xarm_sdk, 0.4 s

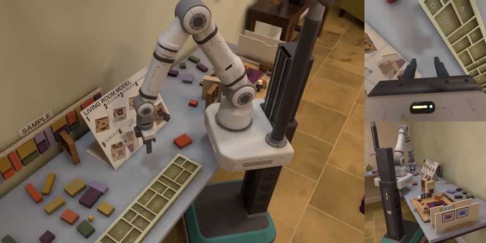R 447 55 118, 0 -1 -100, -19 98 -1, 44. Base. Camera 475 976 1102, -14 -72 -68, -98 17 1
arm.set_servo_cartesian([447.0, 55.0, 118.3, -179.6, 0.0, -169.1])
arm.set_gripper_position(342)
base.move(0.0, 0.0, 0.0)

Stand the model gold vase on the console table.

arm.set_servo_cartesian([548.7, 147.9, 107.5, -180.0, 0.0, -155.6])
base.move(-0.1, 0.0, 0.0)
